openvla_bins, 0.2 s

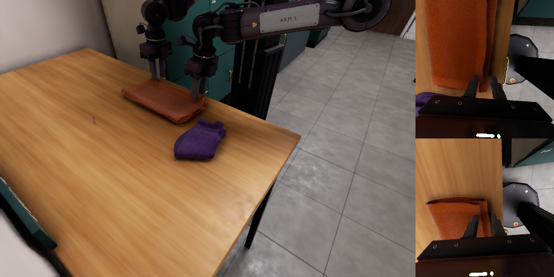R -187 -240 826, -7 78 62, 61 -46 64, 30. L -31 -157 739, -15 73 67, 61 -46 64, 30. Base. Camera 1227, 2 -73 -68

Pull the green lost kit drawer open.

137 107 123 128 128 128 70 136 108 124 128 128 128 69 128 128 128
